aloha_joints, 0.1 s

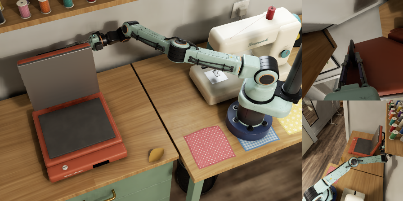R joints 74 82 -70 45 -46 -67 -49, 126 -661 256, 74 -68 0, 9 10 -99, 13. Camera 913 -33 1143, -59 -24 -77, -38 92 0
[1.294, 1.438, -1.226, 0.788, -0.799, -1.171, -0.856, 0.14]

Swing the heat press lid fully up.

[1.325, 1.443, -1.192, 0.749, -0.779, -1.147, -0.813, 0.00]
